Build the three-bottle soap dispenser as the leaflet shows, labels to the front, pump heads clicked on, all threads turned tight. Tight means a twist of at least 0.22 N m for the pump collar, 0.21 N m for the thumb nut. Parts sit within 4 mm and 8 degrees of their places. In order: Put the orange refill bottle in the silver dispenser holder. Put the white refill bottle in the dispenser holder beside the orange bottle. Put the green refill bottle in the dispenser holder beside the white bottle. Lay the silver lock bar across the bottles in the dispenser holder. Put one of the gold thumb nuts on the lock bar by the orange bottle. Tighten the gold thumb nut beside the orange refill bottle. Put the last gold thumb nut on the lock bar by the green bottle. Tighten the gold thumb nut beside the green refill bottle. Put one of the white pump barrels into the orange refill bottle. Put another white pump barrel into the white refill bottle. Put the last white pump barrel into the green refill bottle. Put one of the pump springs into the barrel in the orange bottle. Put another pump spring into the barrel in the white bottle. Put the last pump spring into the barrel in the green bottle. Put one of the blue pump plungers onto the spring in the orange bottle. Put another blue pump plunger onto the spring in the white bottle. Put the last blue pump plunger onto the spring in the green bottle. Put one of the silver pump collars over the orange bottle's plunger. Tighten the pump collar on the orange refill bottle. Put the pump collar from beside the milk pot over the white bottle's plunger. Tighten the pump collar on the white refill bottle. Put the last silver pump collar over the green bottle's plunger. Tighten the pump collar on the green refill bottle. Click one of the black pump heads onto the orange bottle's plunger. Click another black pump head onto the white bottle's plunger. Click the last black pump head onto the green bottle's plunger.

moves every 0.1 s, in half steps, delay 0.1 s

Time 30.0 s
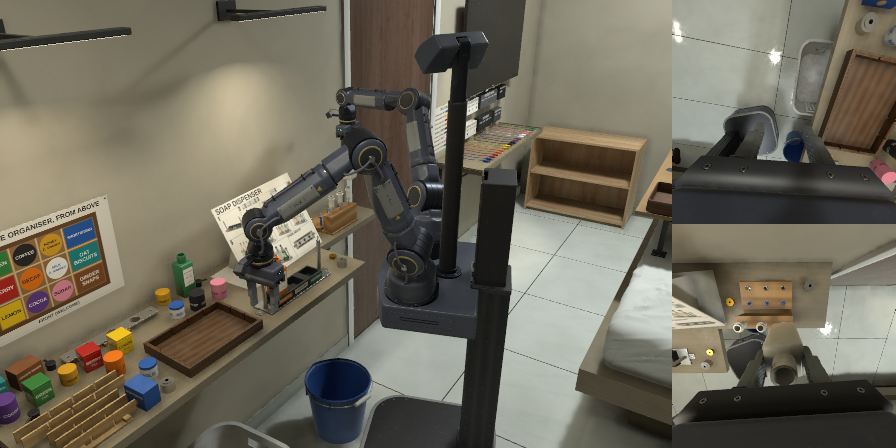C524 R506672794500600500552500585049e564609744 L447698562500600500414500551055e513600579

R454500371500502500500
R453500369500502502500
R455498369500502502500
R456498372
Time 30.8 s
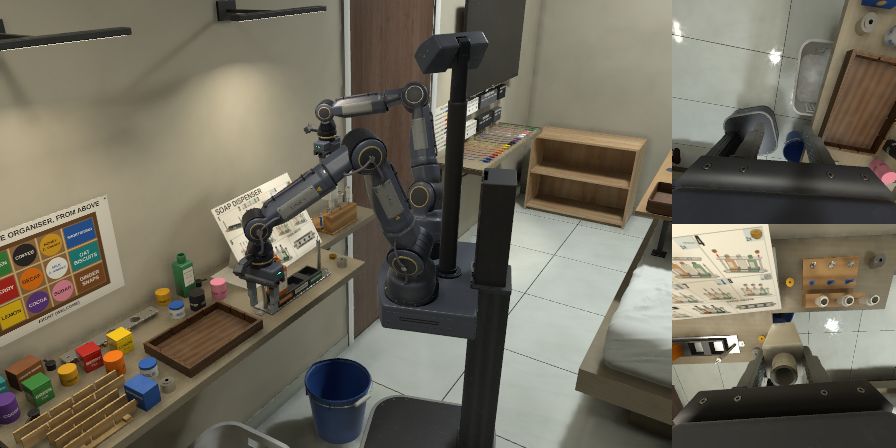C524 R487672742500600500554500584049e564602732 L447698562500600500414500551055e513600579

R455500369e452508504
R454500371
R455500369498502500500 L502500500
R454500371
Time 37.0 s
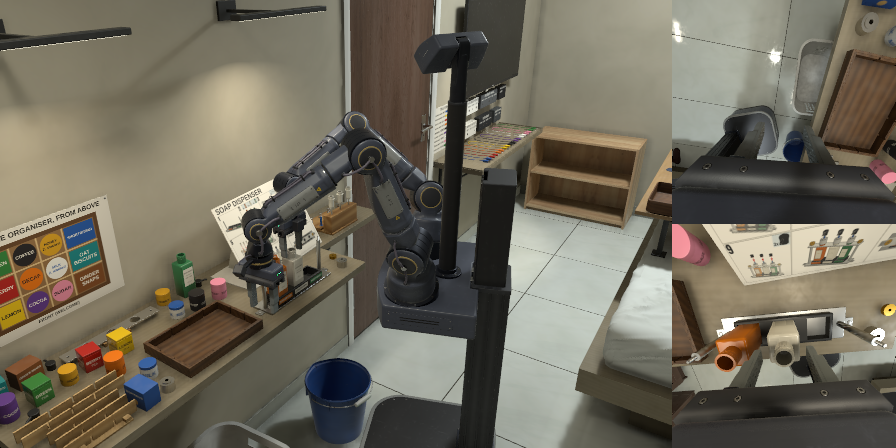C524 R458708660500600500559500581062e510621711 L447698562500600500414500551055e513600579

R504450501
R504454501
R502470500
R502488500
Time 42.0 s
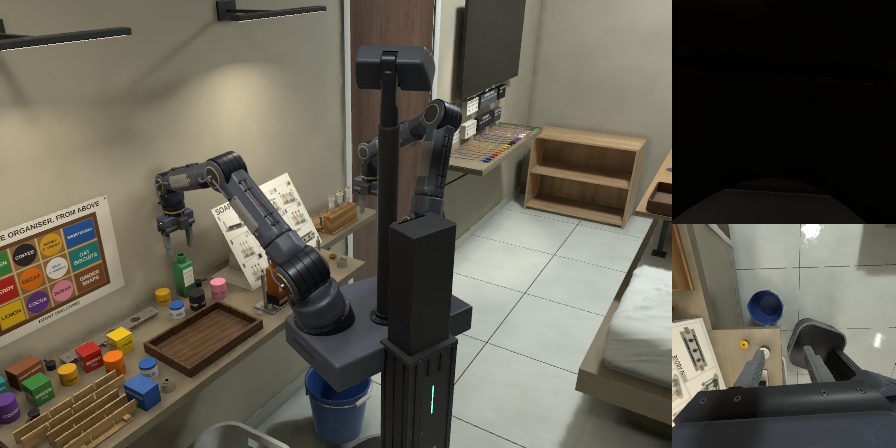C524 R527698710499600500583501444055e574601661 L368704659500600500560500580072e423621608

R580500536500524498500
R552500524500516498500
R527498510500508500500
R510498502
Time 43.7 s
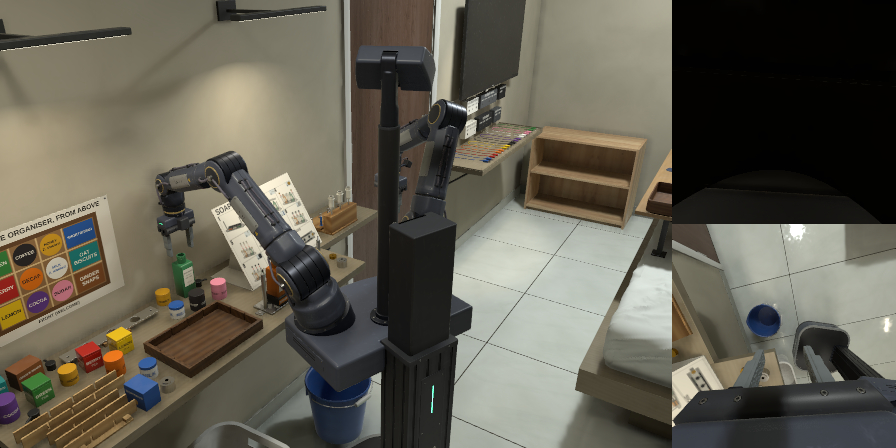C524 R542698717500600500573500431055e577601658 L369705660500600500560500580072e423621609

L501558496502502500500
L501556496
L501546496500502500460
L500524498500502500460
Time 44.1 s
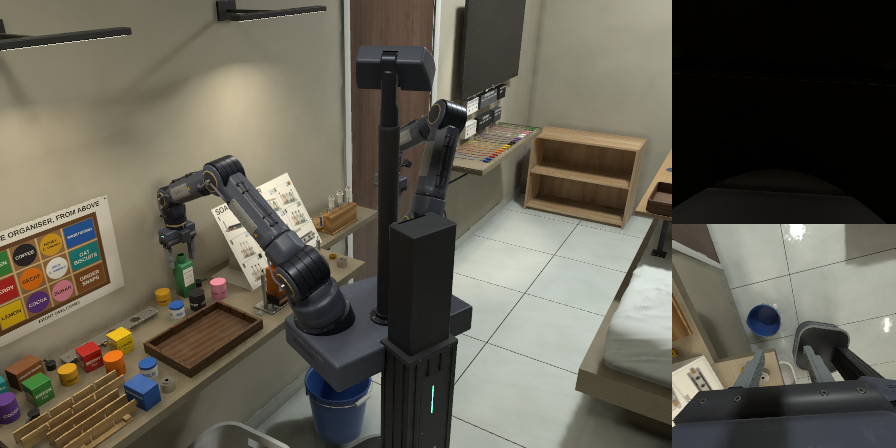C524 R542698717500600500573500431055e577601658 L368717659500600500561500579072e420625610

L500508500500500502460
hold
L502498498500500500460
L502498498500500500490
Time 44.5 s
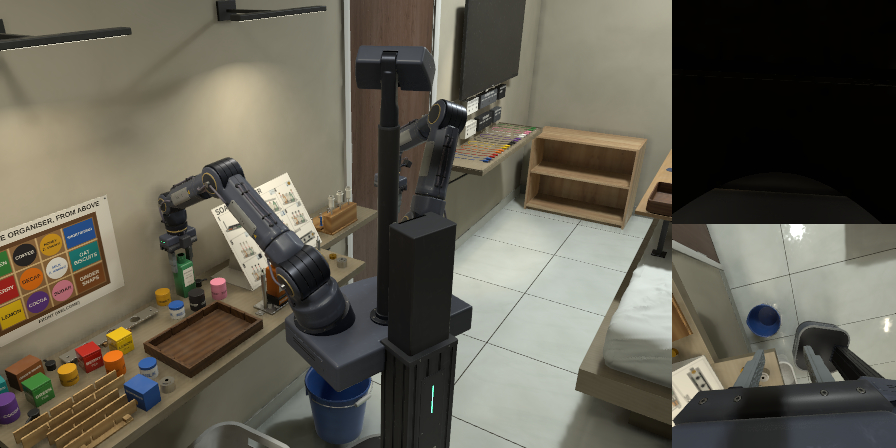C524 R542698717500600500573500431055e577601658 L368720659499600500561501579049e420626611

L500496498500500500490
L500480498500500500490
L500460498
L502432498
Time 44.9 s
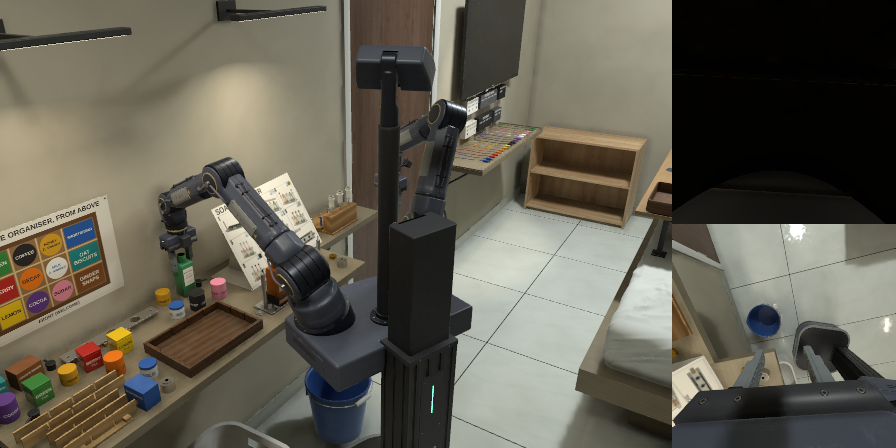C524 R542698717500600500573500431055e577601658 L368719659500600499562501579049e420626611

L509418496
L530412494
L557420492
L591434487
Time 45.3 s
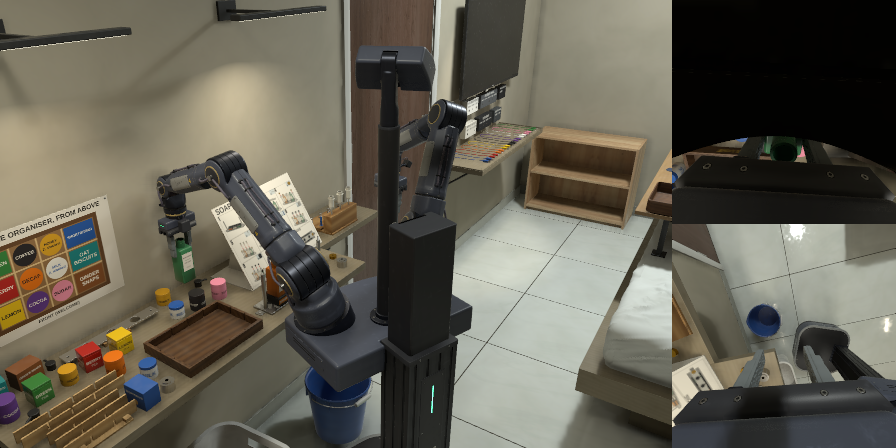C524 R542698717500600500573500431055e577601658 L370704659499600500561500579049e424619607

L614452484
L624460486
L625460488
L625460499
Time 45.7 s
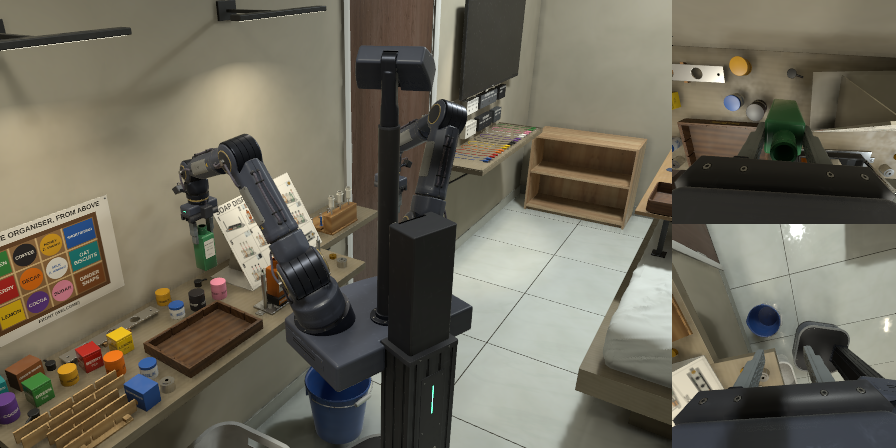C524 R542698717500600500573500431055e577601658 L392693657499600500562501579049e436606598

L625460511
L622460524
L622460533500498500500
L621460537
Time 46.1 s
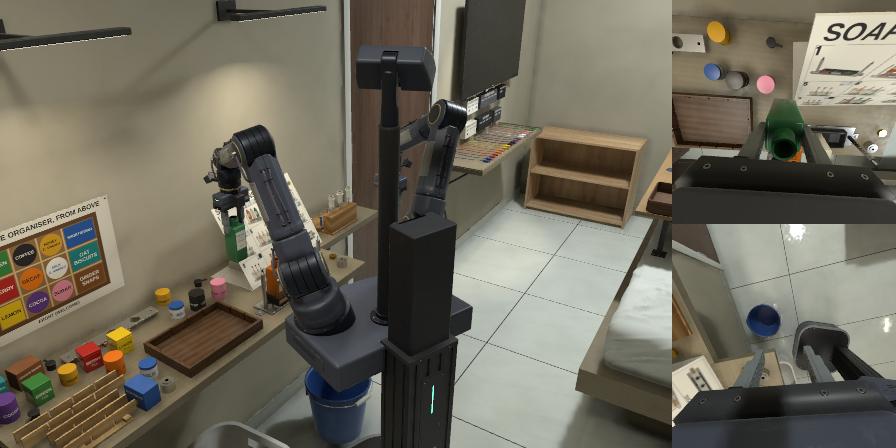C524 R542698717500600500573500431055e577601658 L417685659499600500561500579049e446599591

L621460539500498498500
L623458539500498498500
L619460538
L617462538500498500500
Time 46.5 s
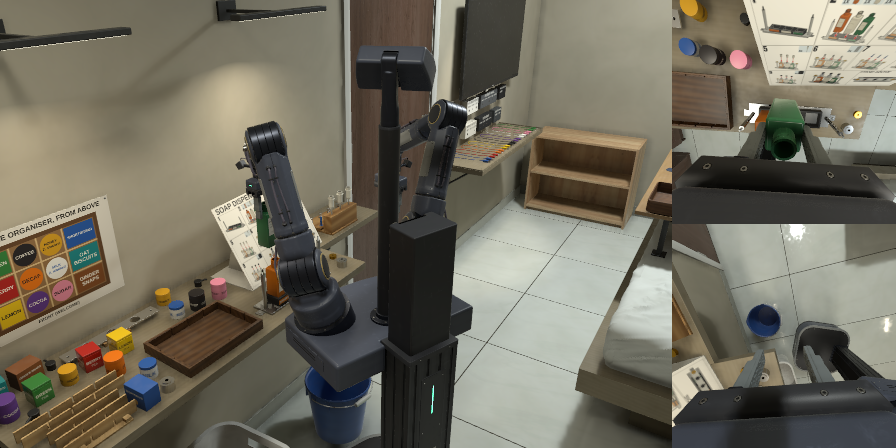C524 R542698717500600500573500431055e577601658 L442677667500600500560500580049e453597592

L617466538
L599494532
L575530522
L541564511
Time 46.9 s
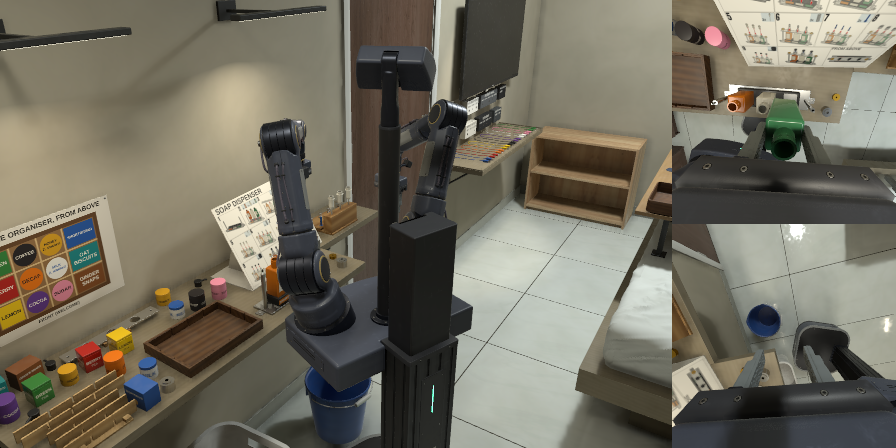C524 R542698717499600500573500431055e577601658 L465671675499600500559501580049e462598598

L514582501e515510526
L498590498
L497592495
L498592498
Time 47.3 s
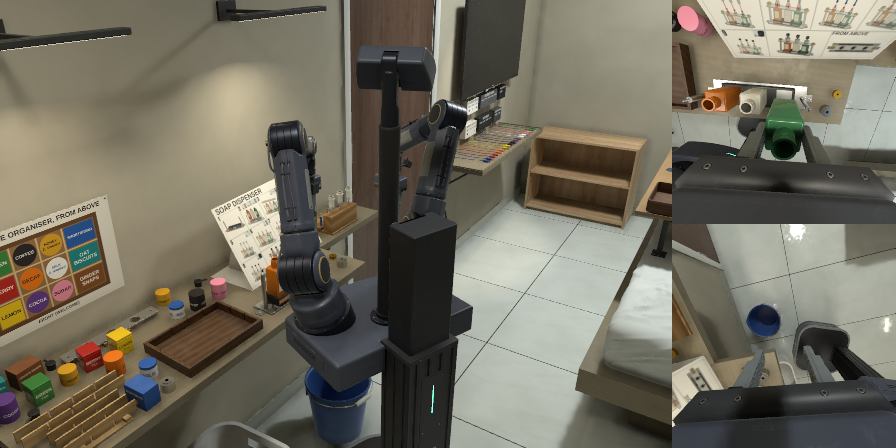C524 R542698717499600500573500431055e577601658 L470687677500600499559501580049e465600604

L499590496
L499574496
L499552496
L498526498
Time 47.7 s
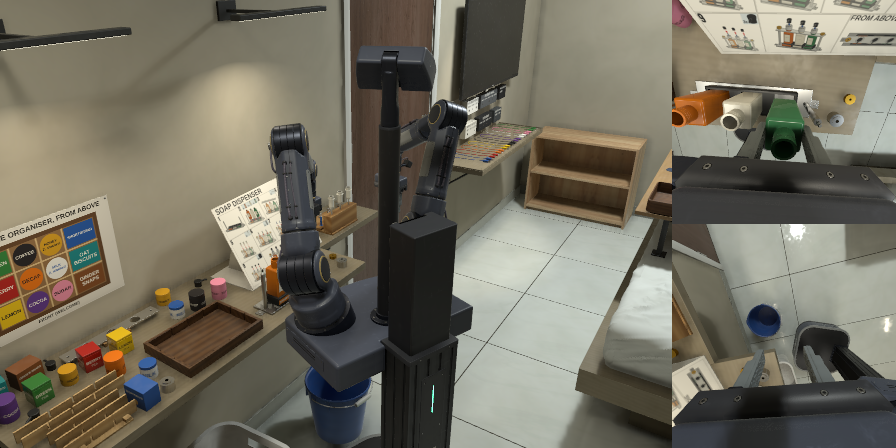C524 R542698717499600500573500431055e577601658 L470705677500600499559501580049e466603611

hold
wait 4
L499498496
hold
hold
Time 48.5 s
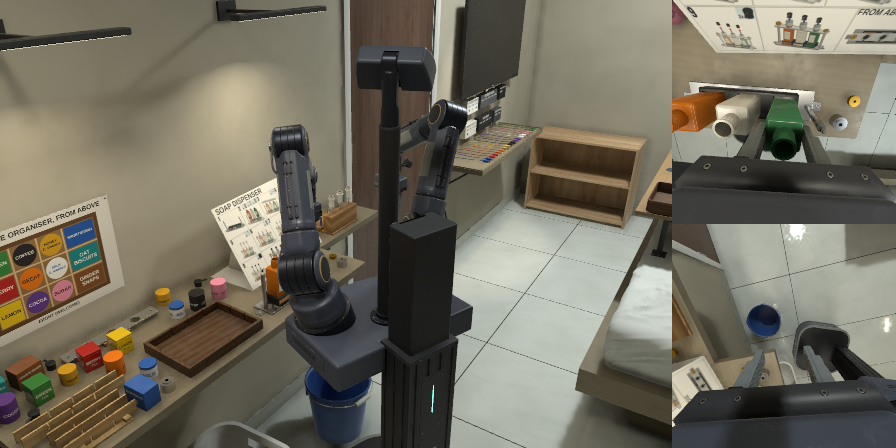C524 R542698717499600500573500431055e577601658 L470708677500600500559501580049e466604613

L498498498
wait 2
L498498498502498500500
L497500497502496500500
L497504497
L498508498
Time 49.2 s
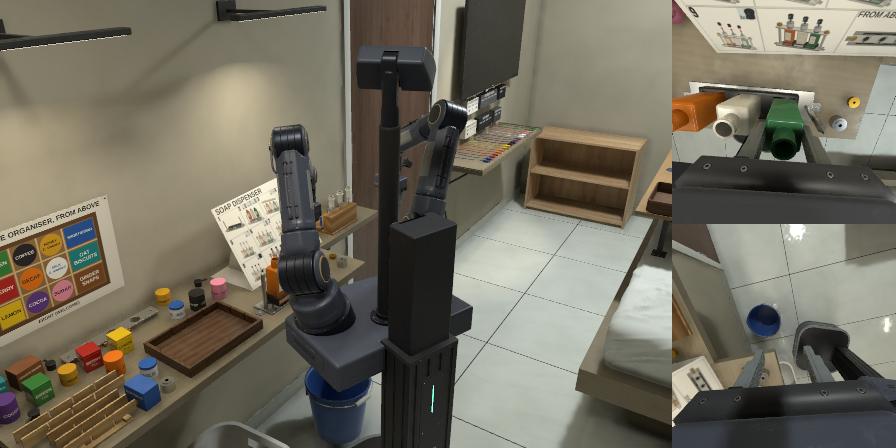C524 R542698717499600500573500431055e577601658 L469709677499600500558500581049e466604613

L498510498
L498512498
L499512496
L501512496
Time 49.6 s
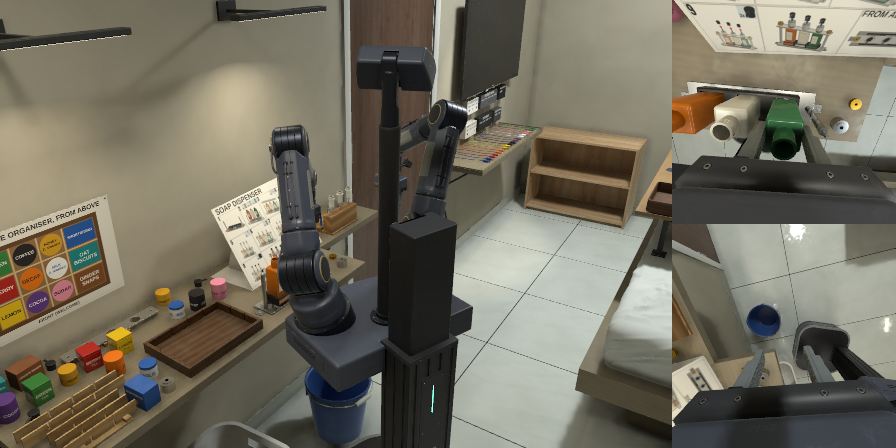C524 R542698717499600500573500431055e577601658 L469711677499600500558500581049e466605614

L500510498
L498510498
L498510498
L501510496
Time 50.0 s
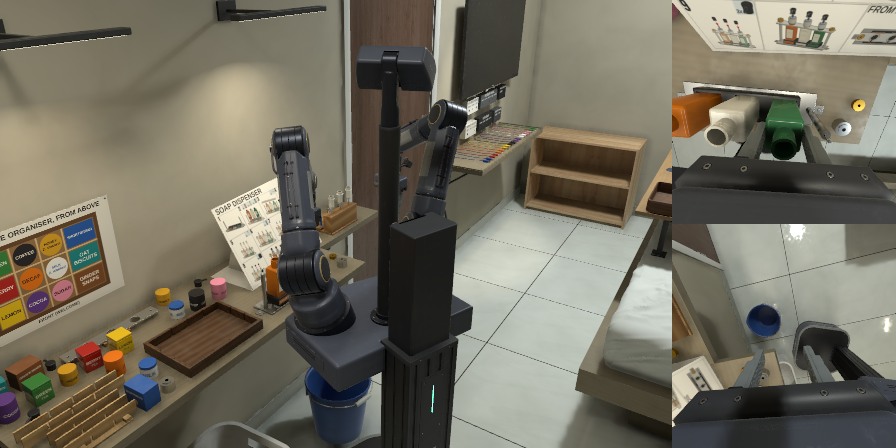C524 R542698717499600500573500431055e577601658 L469713677499600500558500581049e466606615

L501510496
L500510498
L498510498
L498506498
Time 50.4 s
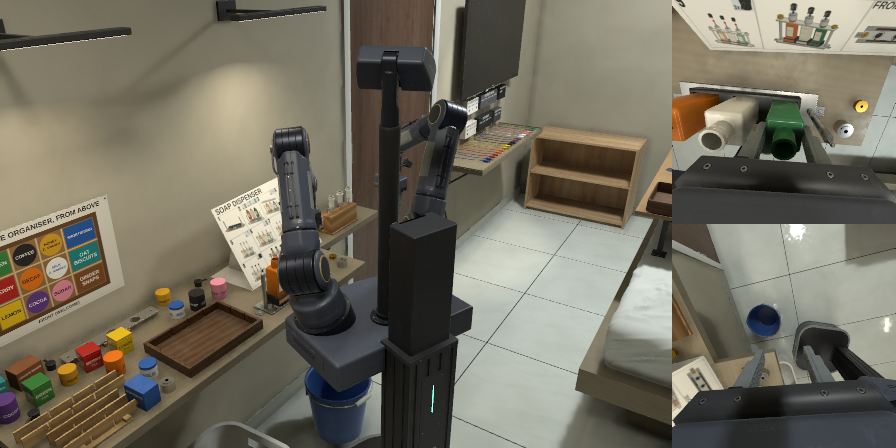C524 R542698717499600500573500431055e577601658 L469716677499600500558500581049e466607616

hold
hold
L500500498502500500513
hold
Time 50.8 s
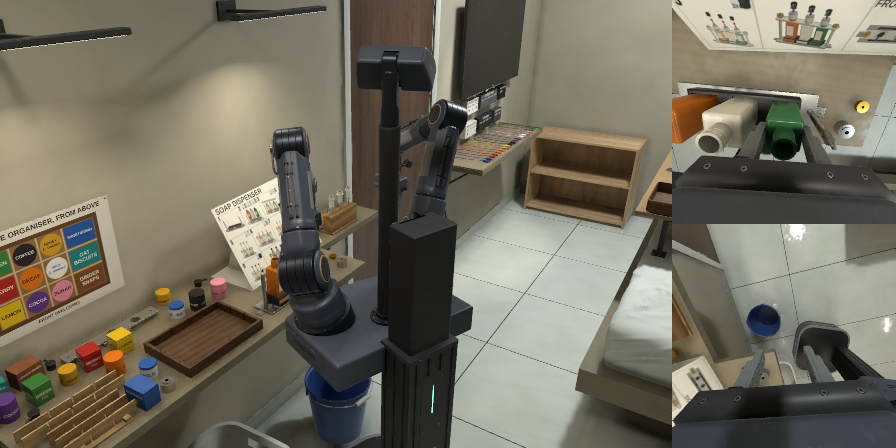C524 R542698717499600500573500431055e577601658 L469717677499600500558500581049e466607617

hold
L498500498500500500500
hold
hold
L501488496
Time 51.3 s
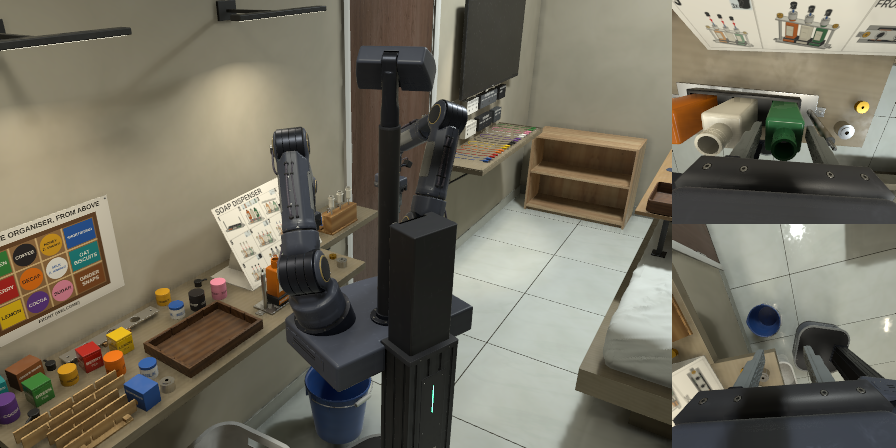C524 R542698717499600500573500431055e577601658 L469717677499600501558500581062e466607617

L501468496
L498442498
L498420498
L482416488500494500491
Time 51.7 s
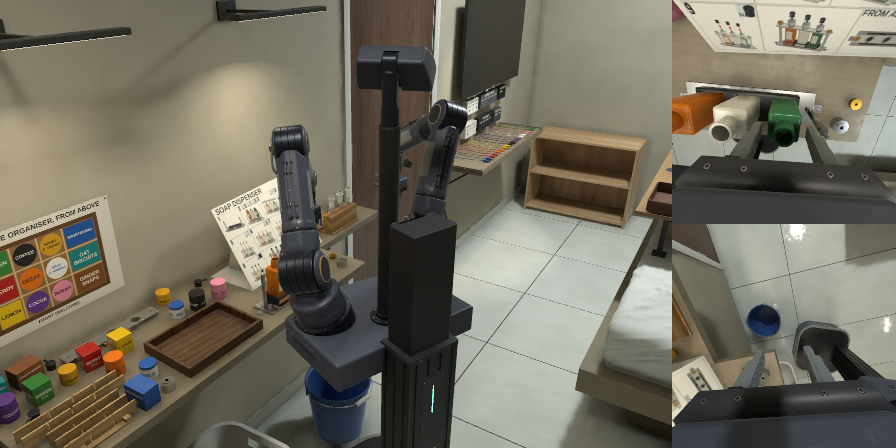C524 R542698717499600500573500431055e577601658 L469709677499600501558500581062e466605613

L455426474500486500500
L421450456500476500500
L396478443498468500500
L383496436498464500500
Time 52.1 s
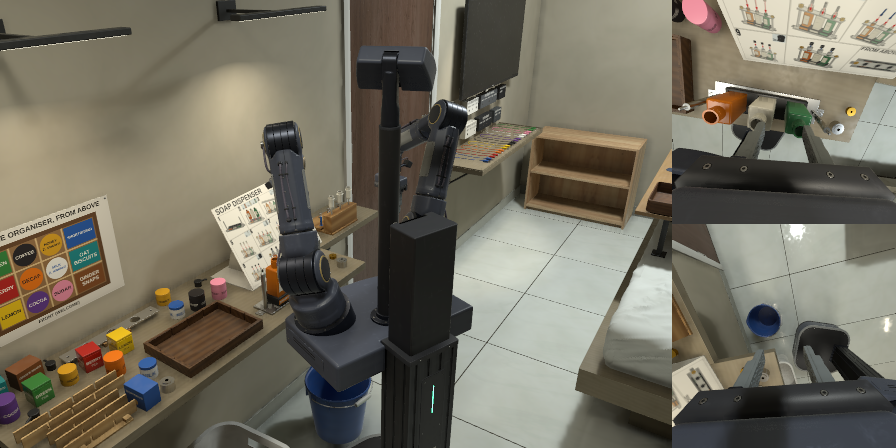C524 R542698717499600500573500431055e577601658 L458696671499600501548499588053e462600603

L380500433500462500500
L378502430500460500500
L380502431500460500500
L378502432500460500500
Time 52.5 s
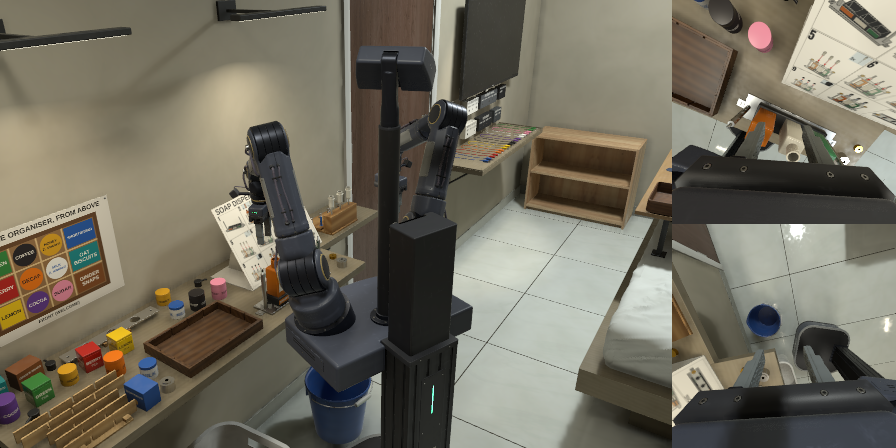C524 R542698717499600500573500431055e577601658 L434696657500600500522500597053e454598593

L379500435500462500500
L378500432500462500500
L380502433500462502500
L381502433500462502500
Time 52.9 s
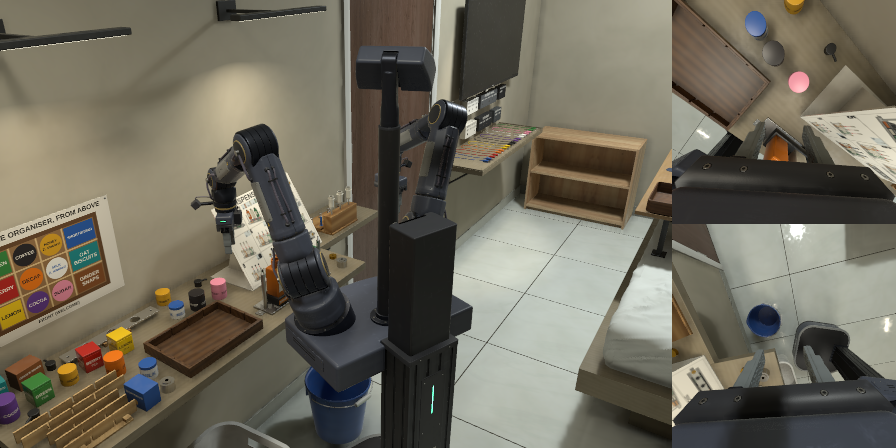C524 R542698717499600500573500431055e577601658 L409697644500600501495499600053e447598588

L378502432500462500500
L378502432500462500500
L379502435500462500500
L383500436500462500500
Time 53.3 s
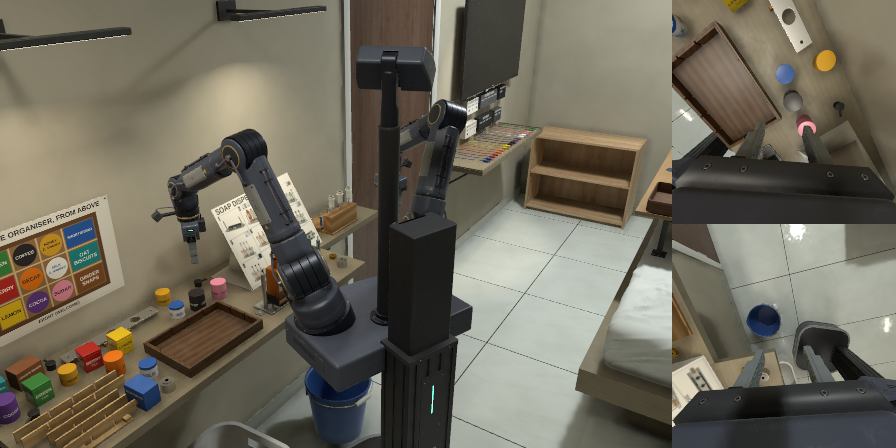C524 R542698717499600500573500431055e577601658 L384697631500600500468500595053e439601588

L380500433500460502500
L380502433500462502500
L381502433500462500500
L381502433500462500500
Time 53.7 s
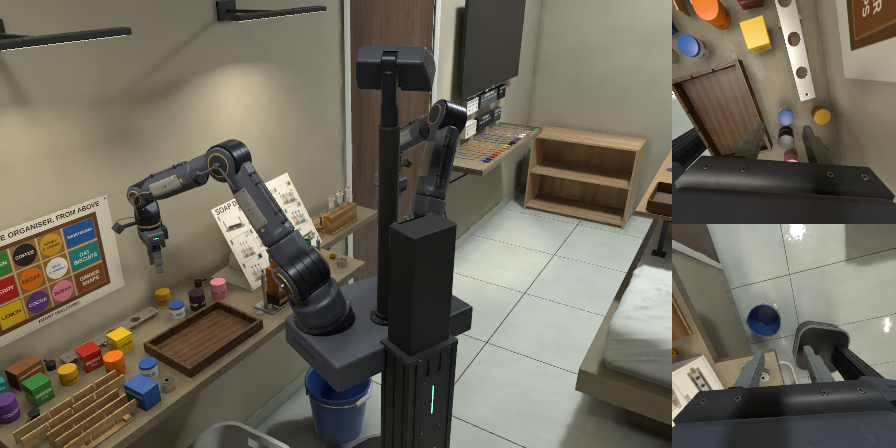C524 R542698717499600500573500431055e577601658 L359698617500600500444500583053e428608591

L380502433500462502500
L388510439500464502500
L401524446500468500500
L429548460502476500500
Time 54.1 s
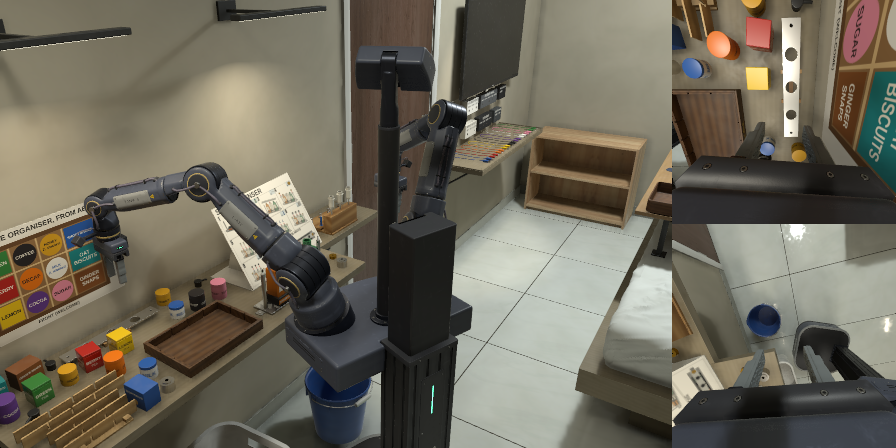C524 R542698717499600500573500431055e577601658 L335699604501600500424501565053e413622593

L460574477
L487588493500496502500
L500594500
L502586498
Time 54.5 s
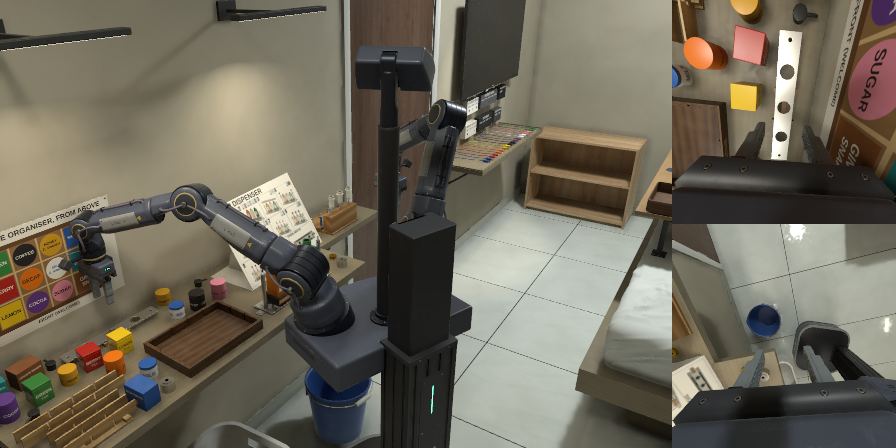C524 R542698717500600500573500431055e577601658 L327715600501600500419501558053e403635592

L502568498
L502542500
hold
hold
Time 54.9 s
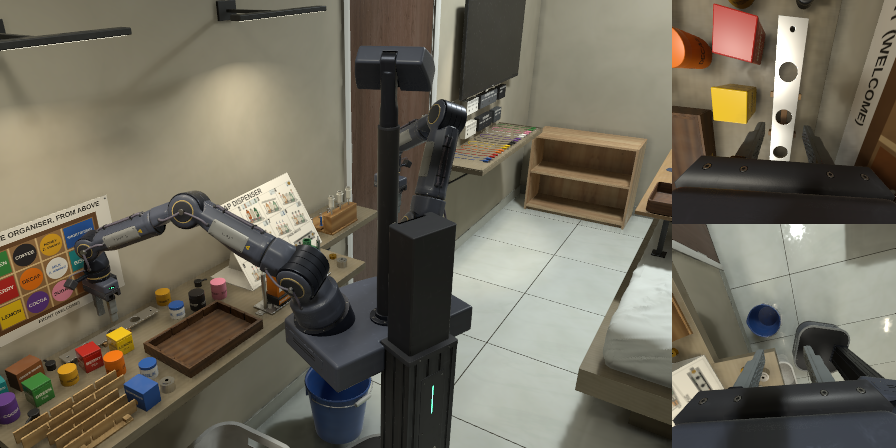C524 R542698717500600500573500431055e577601658 L327728600501600500419501558053e400641593

hold
L502498498
hold
L504498499
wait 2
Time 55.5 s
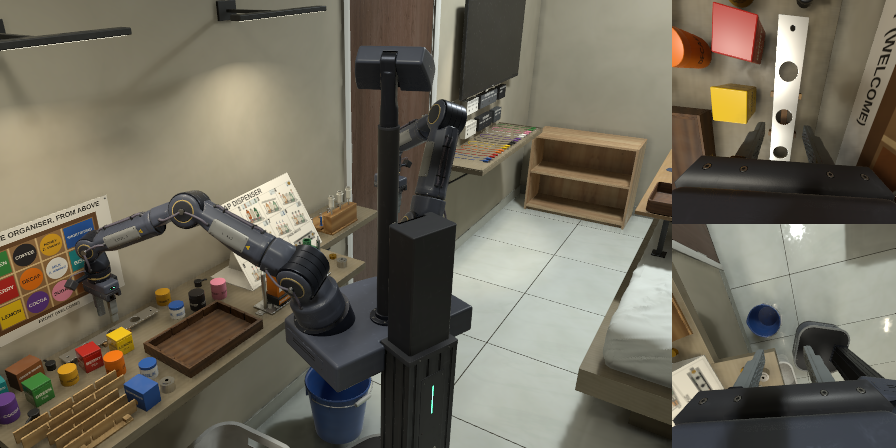C524 R542698717500600500573500431055e577601658 L328727600500600500419500558053e400641593

L502498500
hold
L502500500
L502512498
L502528498
L502544498
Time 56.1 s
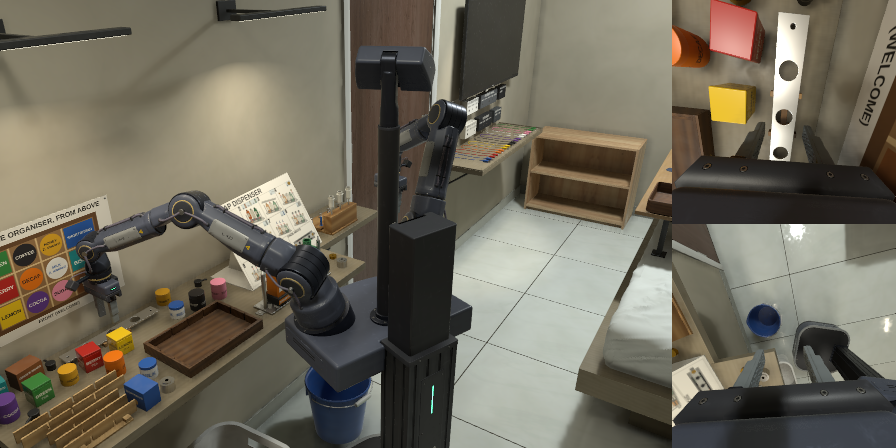C524 R542698717500600500573500431055e577601658 L328729600500600500419500558053e400641594

L502554498
L500548498502500502500
L500540500502500502460
L500520500500500502460
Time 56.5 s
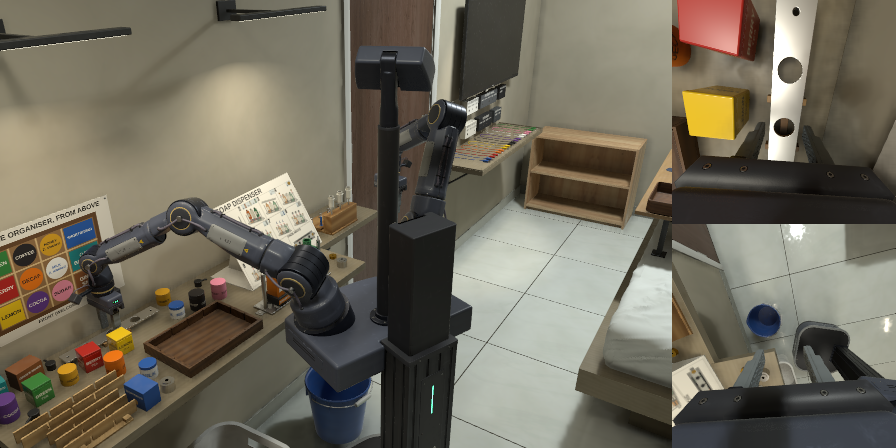C524 R542698717500600500573500431055e577601658 L328739600500600500419500558053e398646594

L502506500500500500460
hold
L502496498500500500460
L502496498500500500490
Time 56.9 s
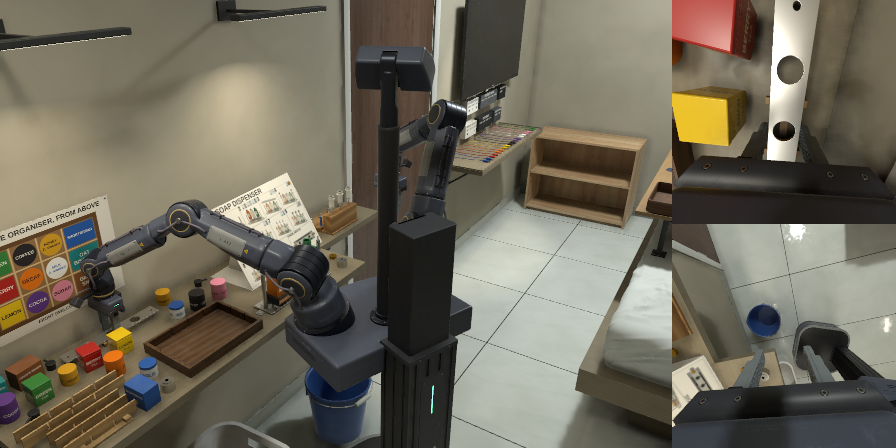C524 R542698717500600500573500431055e577601658 L327741600500600500419500558043e398648594

L502494498500500500490
L502480500500500500490
L502460500
L502434500
L508416500
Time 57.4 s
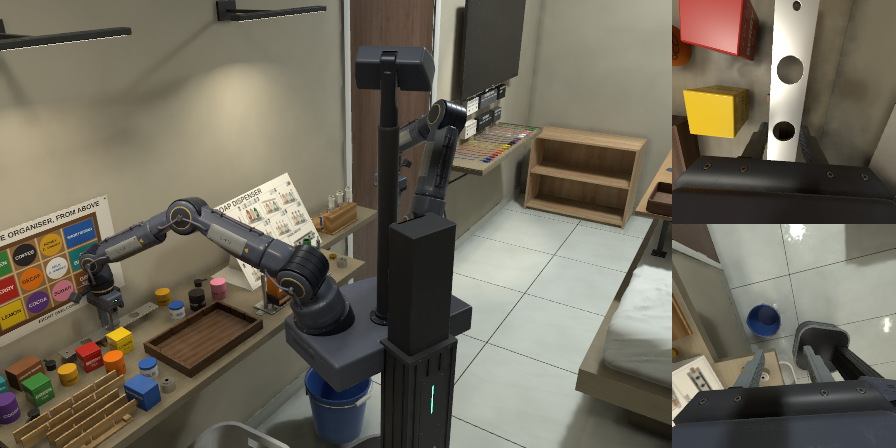C524 R542698717500600500573500431055e577601658 L328736600500600500419500558043e398646594

L528412510e535438510
L555420522
L584442539
L603460545
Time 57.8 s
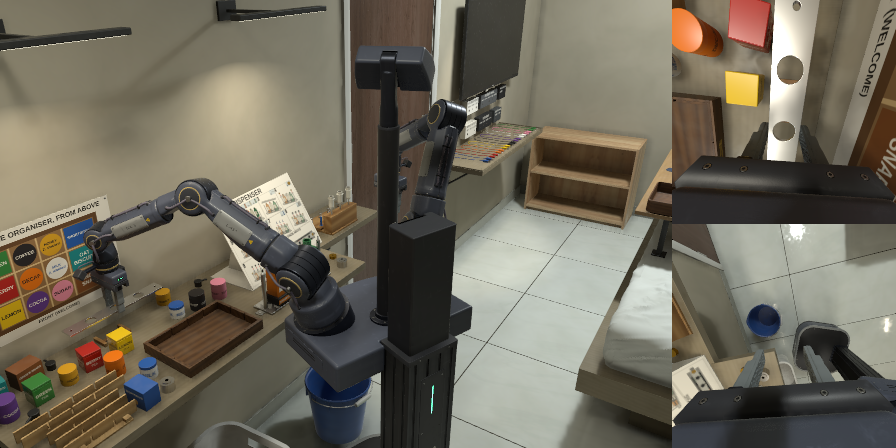C524 R542698717500600500573500431055e577601658 L335720604500600500419500558043e405633595

L616470550
L621472553
L618472552500500500500
L620470553
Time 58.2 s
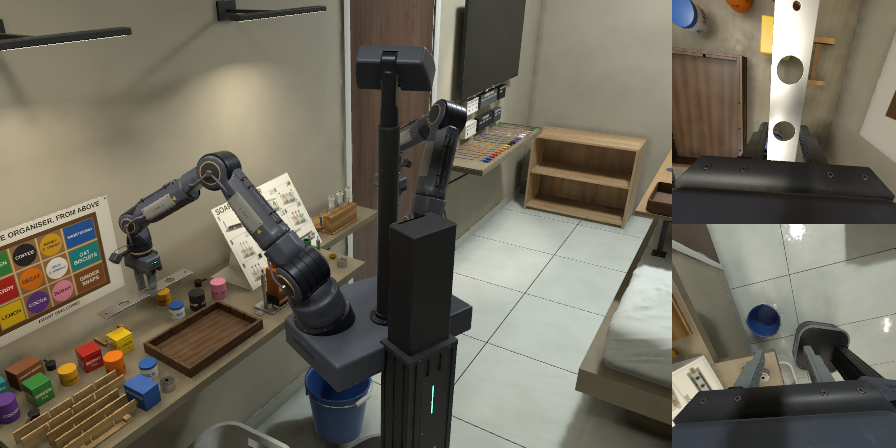C524 R542698717500600500573500431055e577601658 L358714614500600500419500558043e421616598

L616470550
L618472552
L616472552
L614472549
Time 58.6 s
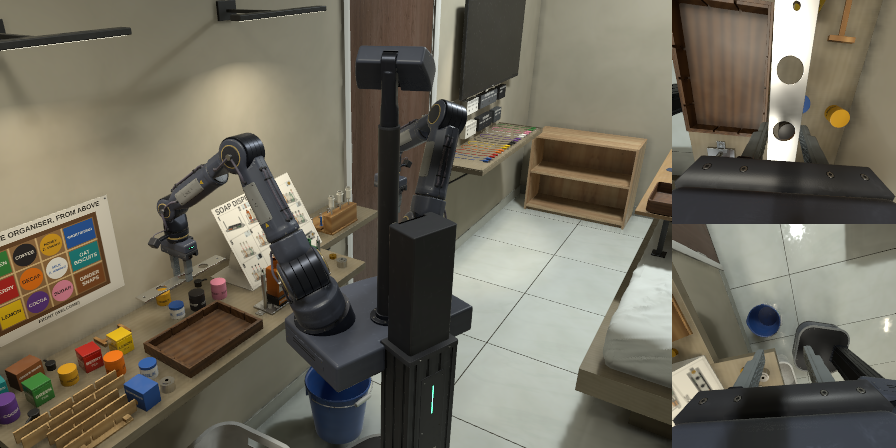C524 R542698717500600500573500431055e577601658 L381709625499600500419499558043e437605596

L616472550
L616472552
L618470552
L614472549
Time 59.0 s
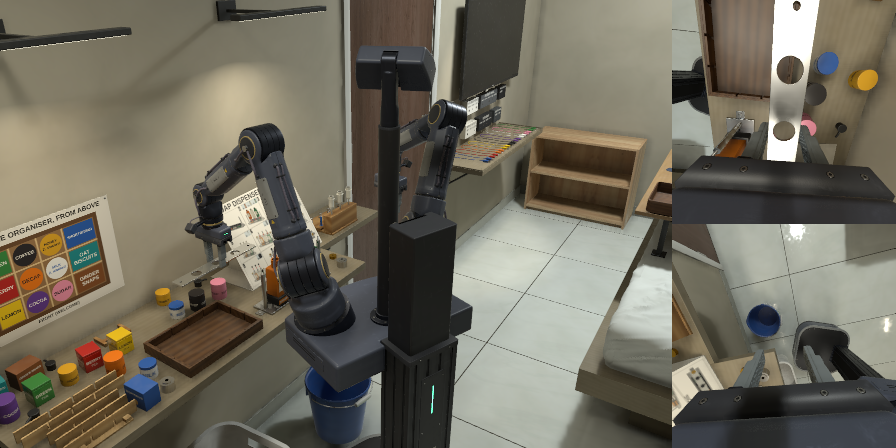C524 R542698717500600500573500431055e577601658 L405703636499600500419499558043e450598593

L616472550
L616472550
L614472549
L614472551
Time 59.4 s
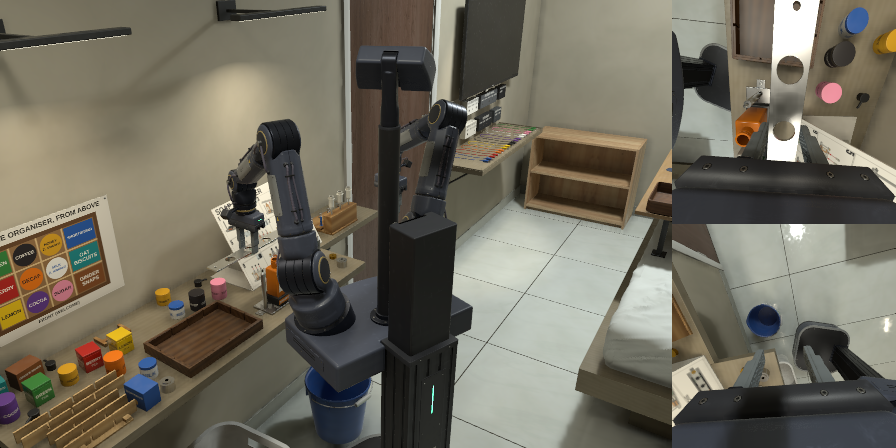C524 R542698717500600500573500431055e577601658 L429698647499600500419499558043e461595591

L616472552500502500500
L612478549
L590508538
L566538527
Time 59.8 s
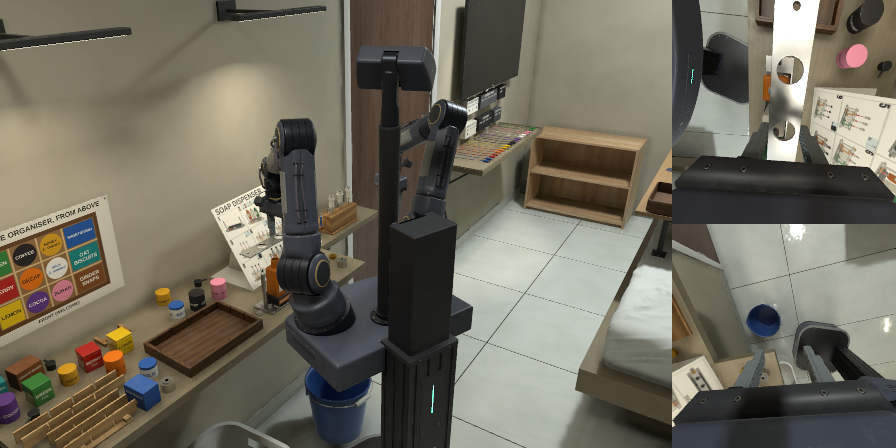C524 R542698717500600500573500431055e577601658 L452693658499600500419499559043e471595592

L532550513e524514538
L512544503e514512532
L501526496e504508517
hold
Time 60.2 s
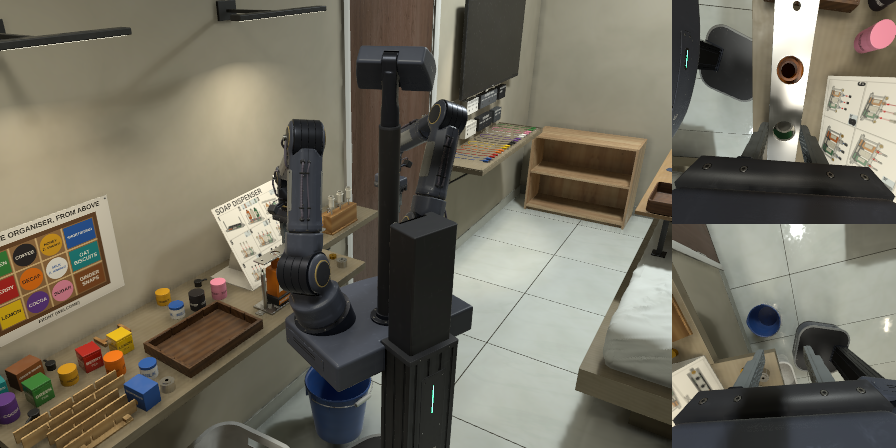C524 R542698717499600500573500431055e577601658 L458703660499600500419500559043e476597600

L498498498
hold
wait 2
L497498497
hold
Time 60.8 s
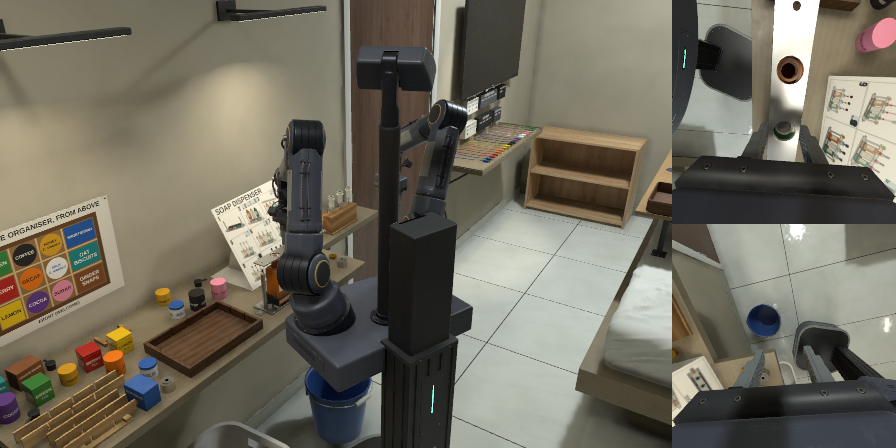C524 R542698717499600500573500431055e577601658 L458703660499600500419499559043e477598600

L497498495
hold
hold
hold
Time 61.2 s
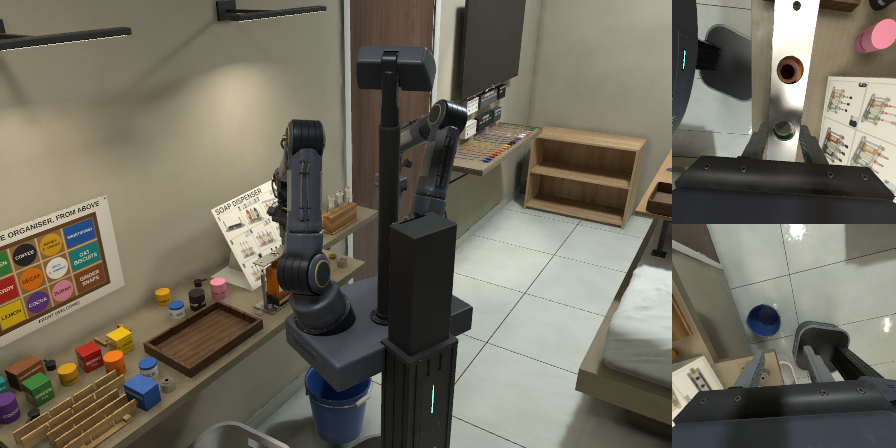C524 R542698717499600500573500431055e577601658 L458703660499600500419499559043e476598600

L500500498498500500500
L500504500495500503500
L500508500493500503500
L500508500
hold
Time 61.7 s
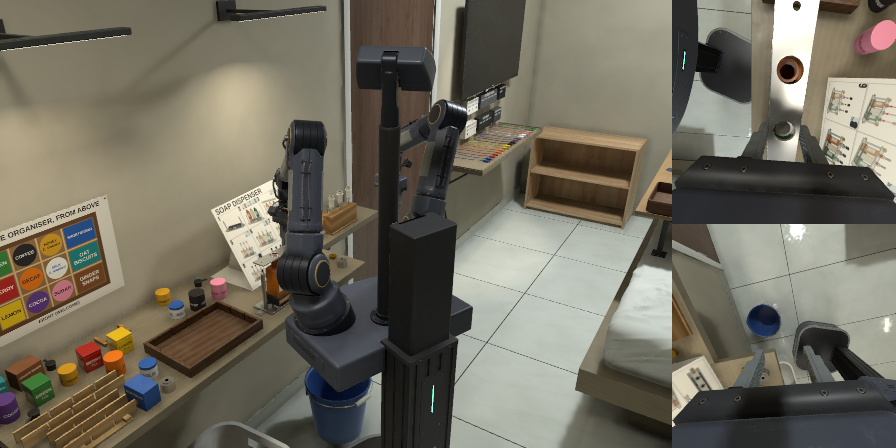C524 R542698717499600500573500431055e577601658 L458704661498600497419500559043e478599602

L499502496
L501502494
L501502496
L501502496
